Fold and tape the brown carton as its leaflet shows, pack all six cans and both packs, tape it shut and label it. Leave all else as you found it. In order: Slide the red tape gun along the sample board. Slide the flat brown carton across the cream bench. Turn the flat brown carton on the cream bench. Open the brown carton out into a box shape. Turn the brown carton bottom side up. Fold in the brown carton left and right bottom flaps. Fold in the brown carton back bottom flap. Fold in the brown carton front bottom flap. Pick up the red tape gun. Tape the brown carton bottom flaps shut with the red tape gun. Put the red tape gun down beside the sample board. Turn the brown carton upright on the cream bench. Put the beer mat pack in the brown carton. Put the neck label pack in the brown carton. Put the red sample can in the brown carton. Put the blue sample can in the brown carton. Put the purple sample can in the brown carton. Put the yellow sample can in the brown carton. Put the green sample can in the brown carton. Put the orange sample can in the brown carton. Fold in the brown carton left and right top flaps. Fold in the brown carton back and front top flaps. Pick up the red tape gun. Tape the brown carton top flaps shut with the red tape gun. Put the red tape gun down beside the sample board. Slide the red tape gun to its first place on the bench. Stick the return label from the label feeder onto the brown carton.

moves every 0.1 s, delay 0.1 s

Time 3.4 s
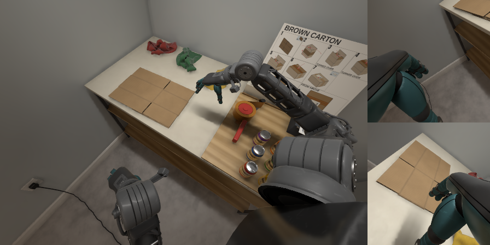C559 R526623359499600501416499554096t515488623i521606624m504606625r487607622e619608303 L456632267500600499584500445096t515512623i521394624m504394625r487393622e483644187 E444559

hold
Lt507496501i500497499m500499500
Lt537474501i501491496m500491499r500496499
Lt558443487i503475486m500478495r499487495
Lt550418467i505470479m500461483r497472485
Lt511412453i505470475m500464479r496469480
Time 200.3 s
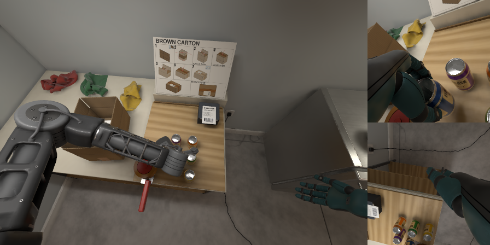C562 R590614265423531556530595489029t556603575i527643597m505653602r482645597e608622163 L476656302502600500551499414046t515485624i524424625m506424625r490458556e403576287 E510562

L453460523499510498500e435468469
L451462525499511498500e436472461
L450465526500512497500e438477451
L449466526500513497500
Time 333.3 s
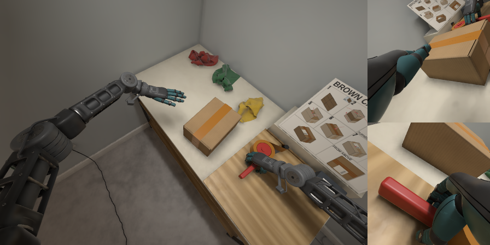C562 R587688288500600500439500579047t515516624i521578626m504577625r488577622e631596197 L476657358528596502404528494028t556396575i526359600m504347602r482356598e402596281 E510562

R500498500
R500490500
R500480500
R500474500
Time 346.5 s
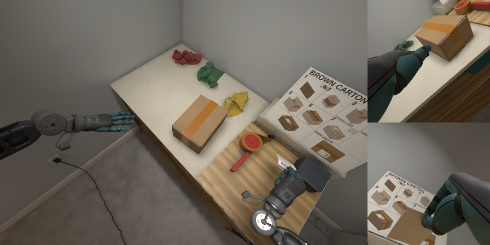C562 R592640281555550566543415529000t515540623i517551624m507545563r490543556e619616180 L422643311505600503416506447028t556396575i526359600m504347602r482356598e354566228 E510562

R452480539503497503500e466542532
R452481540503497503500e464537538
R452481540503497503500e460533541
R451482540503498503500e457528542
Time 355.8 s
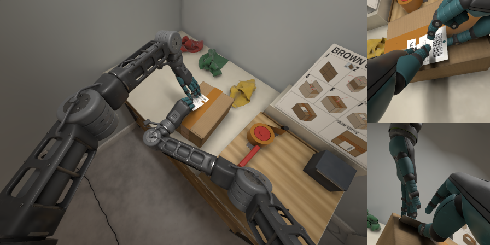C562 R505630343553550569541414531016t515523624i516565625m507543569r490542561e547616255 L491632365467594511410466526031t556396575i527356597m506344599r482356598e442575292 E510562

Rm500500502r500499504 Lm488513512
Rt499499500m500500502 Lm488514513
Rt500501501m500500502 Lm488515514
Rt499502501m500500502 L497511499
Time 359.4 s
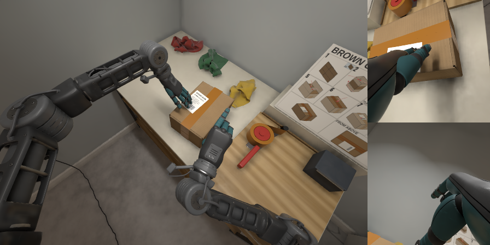C562 R527603302534550579533415540071t515488623i515604624m507544574r490540566e581637223 L482631351467594511409465522028t556396575i527356597m505350605r482355597e414577290 E510562

L515513518m512516513
R501500498 L519514521m506516512
L521515522m498512509
L519514521i497500500m491508508
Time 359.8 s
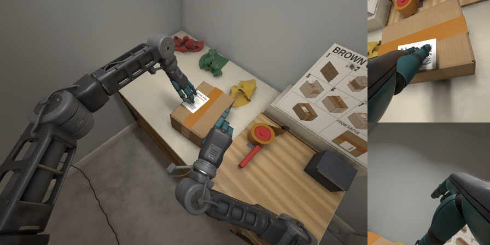C562 R527603302535550579533415540071t515488623i515604624m507544574r490540566e581637223 L488631359469595509409467526025t556396575i533356596m524356608r482355597e431576293 E510562

L514513517i496500501m487508509
L507513510m485504507
Lm483504507
Li495500500m480505507
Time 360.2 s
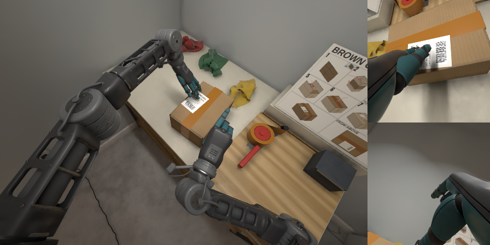C562 R527603302535550579533415540071t515488623i515604624m507544574r490540566e581637223 L492632364468594509410467527027t556396575i533355595m523352606r482355597e445574292 E510562

Li495501501m480505507
Li495501501m478505507
Li496500501m477504506
R502501499 Li497498498m478505506
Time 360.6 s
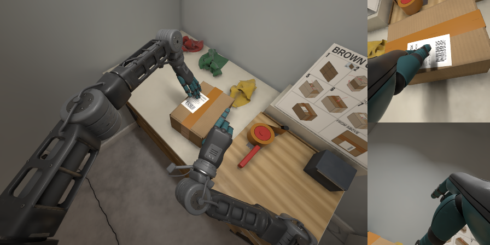C562 R527603302534550579533415540071t515488623i515604624m507544574r490540566e581637223 L492632364468594509410466527027t556396575i529359600m518349603r482355597e445574292 E510562

Lm477505506
Li498497497m478507507
R502500499 Li499498497m477507507
Lm479508507
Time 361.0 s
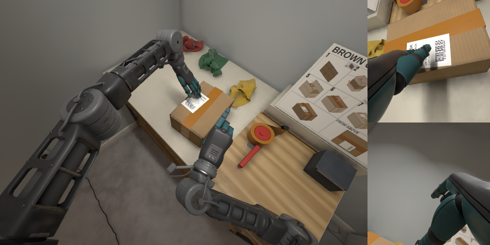C562 R527603302534550579533415540071t515488623i515604624m507544574r490540566e581637223 L492632364467594510410466528030t556396575i527356597m511346601r482355597e445574292 E510562

Lm478509507
Li500498498m478510508
Li500499498m480511509
Li500498498
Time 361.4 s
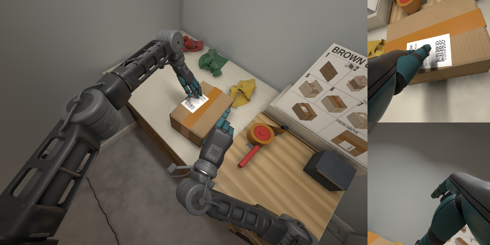C562 R528603301534550579533415540071t515488623i515604624m507544574r490540566e581637223 L492632364467594510410465527031t556396575i527356597m499344598r482355597e444574292 E510562

Li500500499m484511509
L499508500i500501500m486512510
L498502501i500501501m487513511
L498494501m489513511
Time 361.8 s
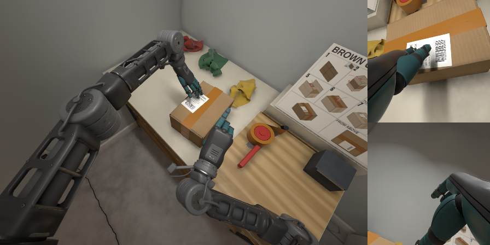C562 R528603301535550579533415540071t515488623i515604624m507544574r490540566e581637223 L492632364466593511410464526030t556396575i527356596m491346599r481356598e444574292 E510562

R500500500 L496483502m495512512
L494475502501497505500m499511511
L488469502501497503500m507499500r503499499
L481467503500496502500m510494495e482482502
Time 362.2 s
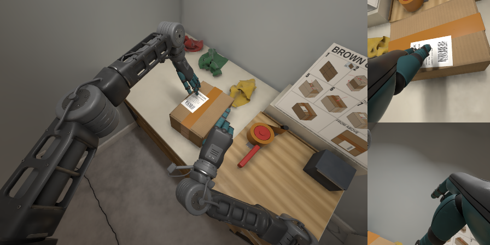C562 R527603301534550579533415540071t515488623i515604624m507544574r490540566e581637223 L490623365461592510411460523024t556396575i526356597m491357611r481355597e443570293 E510562

L471465505500495501500m509494496
L464465506500494501500m508494494r501500500
L460466506500493500500
L461467505500493500500m504497497
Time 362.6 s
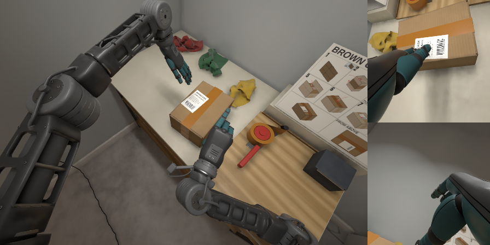C562 R527603301534550579533415540071t515488623i515604624m507544574r490540566e581637223 L476609367460591508410459516029t556396575i526357597m503348603r482355597e432563293 E510562

L466471505500494500500
L473477504500495500500
L483487502
L493495501
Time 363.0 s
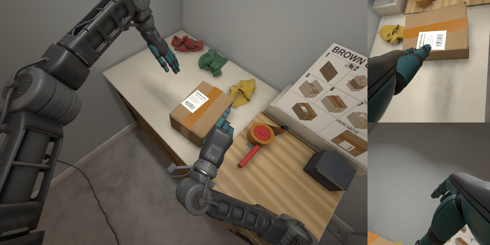C562 R527603301534550579533415540071t515488623i515604624m507544574r490540566e581637223 L465599368460591505409459510029t556396575i526357597m505347602r483355597e425559293 E510562

hold
hold
hold
hold
hold
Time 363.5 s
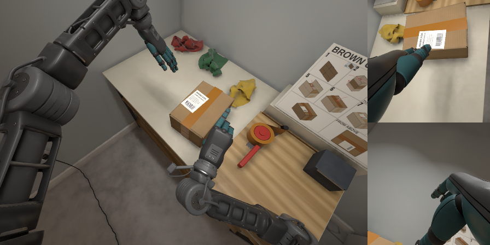C562 R527603301535550579533415540071t515488623i515604624m507544574r490540566e581637223 L465599368459591505409459510029t556396575i526357597m505347602r483355597e426559293 E510562

L500501499
hold
hold
hold
hold
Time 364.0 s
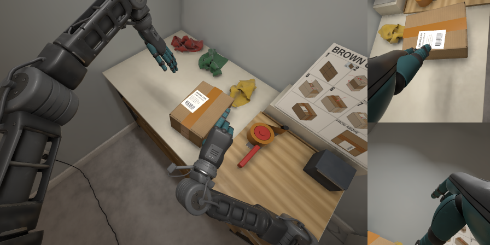C562 R527603301534550579533415540071t515488623i515604624m507544574r490540566e581637223 L465599368459591505409459510029t556396575i526357597m505347602r483355597e425559293 E510562

hold
hold
hold
hold
